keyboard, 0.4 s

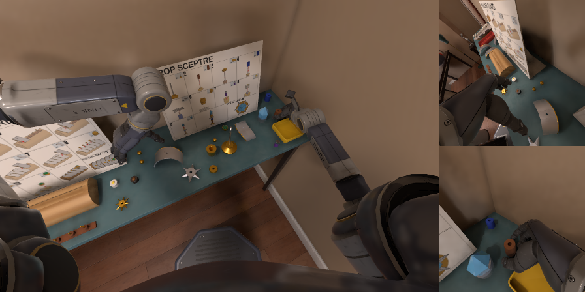R 268 588 546, -46 79 41, 67 1 74, 29, tips 15 16 124, 15 78 125, 6 44 74, -10 40 66, -21 39 60. L -235 447 281, 6 99 11, 95 -9 29, 96, tips 15 12 123, 21 -106 124, 4 -106 125, -13 -107 122, -28 -104 102. Base. Camera 1420, 0 85 53, 100 0 0

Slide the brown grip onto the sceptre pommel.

R> x11 thumb 0 7 0 index 0 -8 0
